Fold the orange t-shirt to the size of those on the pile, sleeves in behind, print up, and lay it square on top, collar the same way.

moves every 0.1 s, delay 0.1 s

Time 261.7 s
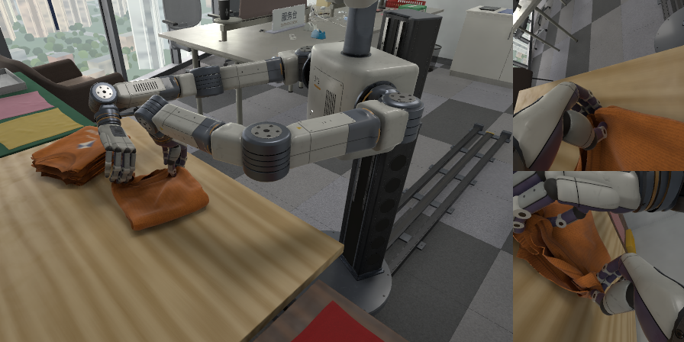C534 R408632447483590461574485435002t517544621i522561625m504560625r487555622l472556609e460595526 L440640465485598484477481404017t516463621i521434623m504429624r487429622l472426610e503587403

L499500497498500501500t500500502i500504500r500506500l500506500
L500500497497500501500t499502502r500505500l500505500
L500501498496500501500t499504502i500503500m500502500r500504500l500504499
L500501499496500501500t499504502i500502500r500503500l500503499
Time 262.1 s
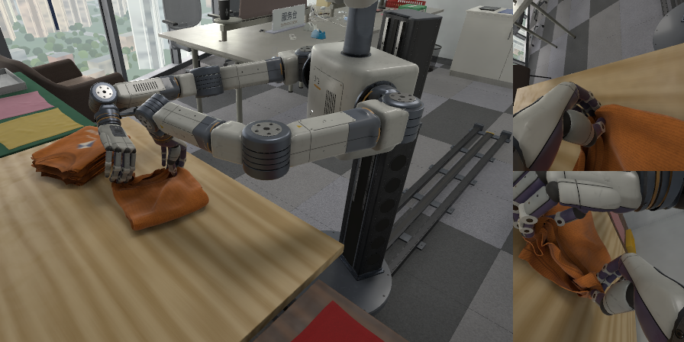C534 R408632447483590461574485435002t517544621i522561625m504560625r487555622l472556609e460595526 L440640464484597480478477405004t517456619i521438624m504436624r487436622l472434610e503586403

L499501498496499500500t499503502m500501501l500502500
L499500498496499501500t500500501i500502500m500502501r500502500
L499500498495499501500t501490497i499506499m500504500r500502500l500502500
L500500499495500502500t502485494i499509497m500506498r500503500l500502500
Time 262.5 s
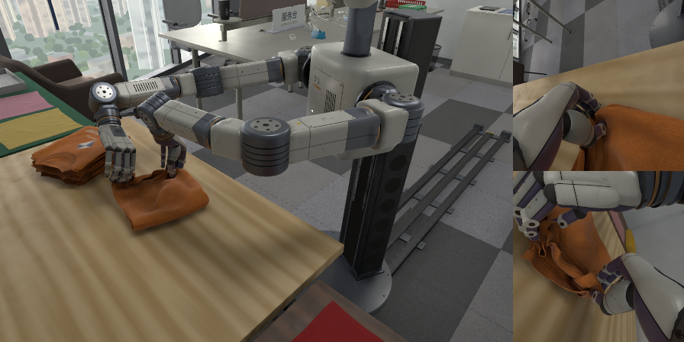C534 R408632447483590461574485435002t517544621i522561625m504560625r487555622l472556609e460595526 L439640463484596476479473406007t516460622i521440624m504437624r487439622l472437609e503585404

L500501498494500501500t502483493i499511497m500507498l500503500
L500501498494499501500t502480491i500513496m500507498r500503500
Lt503477489i500515495m501507498l500502500
L499500498r500503500l500502500
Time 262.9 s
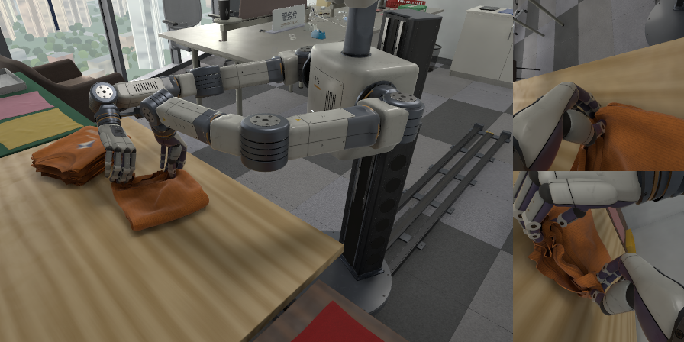C534 R408632447483590461574485435002t517544621i522561625m504560625r487555622l472556609e460595526 L439640462482593469480466408003t516458622i520441624m504440624r487441622l472440609e503583405

Lt502480490i499514495l500503500
Lt502478490i499515495m500507498r500503499
Lt502477488i499516494m500508497
Lt503475487i499517493m500509496
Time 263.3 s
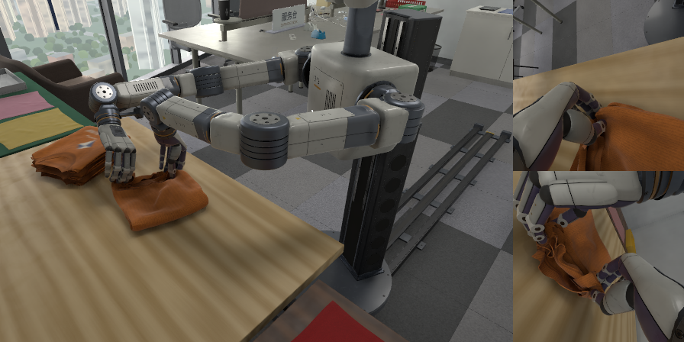C534 R408632447483590461574485435002t517544621i522561625m504560625r487555622l472556609e460595526 L439640462482593467481463409002t516458622i522441625m504441625r487444622l472443609e502583406

Lt503473486i498518493m500509496r500502500l501501500
hold
hold
Li499519492m501509496l500501500
Lt503473485r501502500
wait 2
L500498500t503473486
L500495500
L500493500
